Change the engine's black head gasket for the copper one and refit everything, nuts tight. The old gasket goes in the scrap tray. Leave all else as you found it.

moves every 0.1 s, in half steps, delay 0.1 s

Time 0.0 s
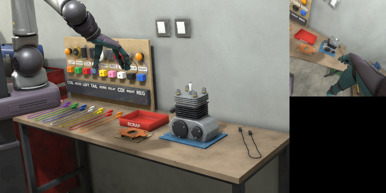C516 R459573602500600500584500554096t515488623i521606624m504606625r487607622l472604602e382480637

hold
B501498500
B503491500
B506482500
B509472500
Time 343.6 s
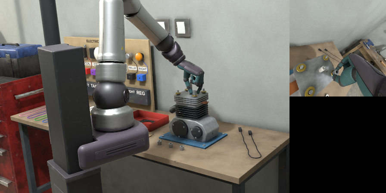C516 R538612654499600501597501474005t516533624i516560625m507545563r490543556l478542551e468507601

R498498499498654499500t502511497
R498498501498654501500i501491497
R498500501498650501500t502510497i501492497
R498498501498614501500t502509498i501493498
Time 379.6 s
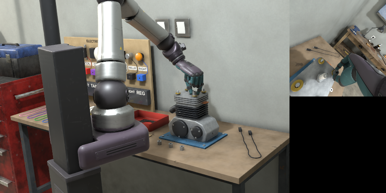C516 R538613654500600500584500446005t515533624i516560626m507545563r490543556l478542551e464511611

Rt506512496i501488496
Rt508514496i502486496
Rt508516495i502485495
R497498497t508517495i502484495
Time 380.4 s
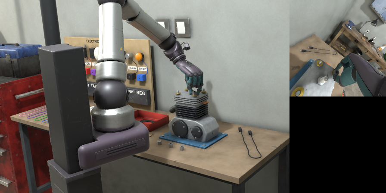C516 R538613654500600500577500437005t514533624i516560626m507545563r490543556l478542551e465513614

Rt502504499i500496499
R499498496t500499500i501500500
Rt500497500i500502500
Rt500495500i500504500
Rt501492500i499508500m500499504r500499502l500498503
Rt501495500m500498507r500498506l500499503
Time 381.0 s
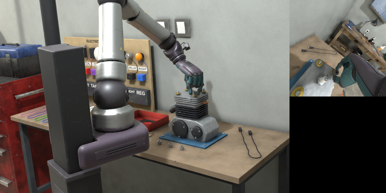C516 R537613654500600500577500436011t514529624i516564626m507545563r490543556l478542551e465513614

Ri499504500m499499509r500500505l501498506
Ri499500499r500499503l500500504
Rm500500502r500500502l500500503
Ri500499500m500500502r500500502l500500502
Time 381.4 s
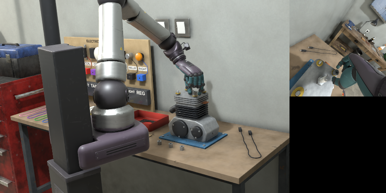C516 R538613654500600500577500436017t515525624i515570625m506543572r490541562l478540557e465513614

R499496498500486500500r500500502
R499492498500466500500r500500502
R499484496502432499500m500501502r500500502l501500501
R499478496502404499500r500500502
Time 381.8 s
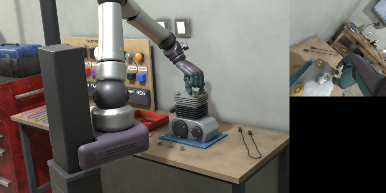C516 R538612654500600499583500444016t515525624i515570626m506543573r490541564l478540558e465512613

R499474496502380499500r500499501l500499501
R497474497500370500500r500499501l500499501
R497478497500380500500
R497484497500400500500
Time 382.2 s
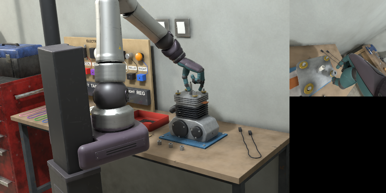C516 R538609654499600500600501504017t515525624i515569626m506543574r490540566l478539560e464506597

R498488499502418499500
R499490498502428499500
R499492496502434499500
R501492496501438498500
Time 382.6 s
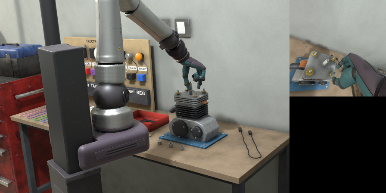C516 R537607654499600500587501549017t515525624i515569626m506543574r490540566l479539560e466503586

R499494496501440498500
R499494496499440498500
R497496495500440500500
R495494495500434500500
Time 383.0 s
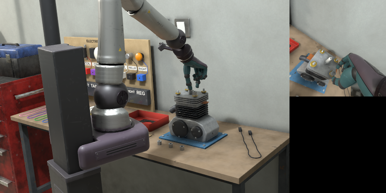C516 R537606653500600499567501574017t515525624i515569626m506543574r490540566l479539560e469503582

R488494495502428501500
R486492493502420499500
R460492484502410499500
R420492465502394499500
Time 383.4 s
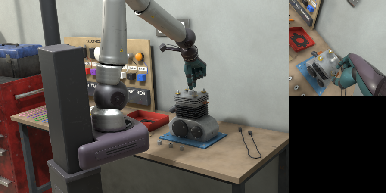C516 R535606653500600499533501594017t515525624i515569626m506543574r490540566l479539560e473504580

R385510450502382501500
R369536444502374501500
R385574450502394501500
R416614462501430502500
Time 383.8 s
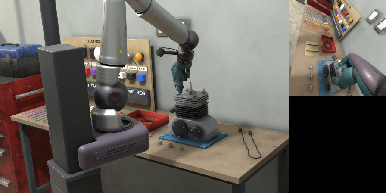C516 R519608646501600500472500596017t515525624i515569626m506543574r490540566l479539560e474503578

R448644475501466502500
R471662485
R487666491500496500500
R494664493
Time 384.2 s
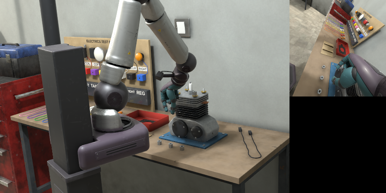C516 R510630643500600500451499587017t515525624i515569626m506543574r490540566l479539560e488507582

R497646495e642584535
R497616497e614578524
R497576497
R497540497
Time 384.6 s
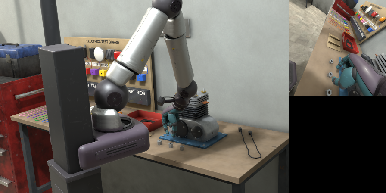C516 R510653642500600500451500587017t515525624i515569626m506543574r490540566l479539560e511520587

hold
R499504498
hold
hold
hold
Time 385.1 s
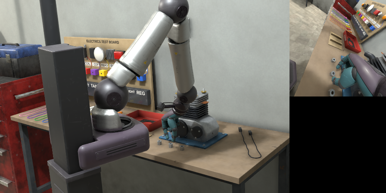C516 R510657642500600500451500587017t515525624i515569626m506543574r490540566l479539560e517524588

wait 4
R498516501
R498534501500498500500
R498542501
R499538498t500505500i500494500
